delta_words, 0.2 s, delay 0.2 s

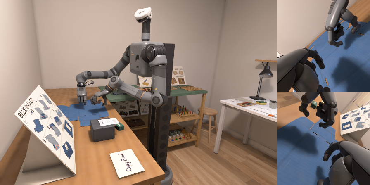R -420 414 1166, -1 100 0, 28 1 -96, 28, tips 17 16 108, 27 77 109, 6 44 75, -13 40 66. L -283 391 1079, -11 99 -5, 94 12 31, 28, tips 17 -16 108, 27 -77 109, 6 -44 75, -13 -40 67. Base. Camera 452, 1 25 97, 100 -4 0

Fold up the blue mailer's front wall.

R right 0 open 1t500500500i500500500m500500500r500500499 L right 13 down 17 away 100 cw 2 tipleft 2 close 1t500500500i500500500m500500500r500500500 B500500500
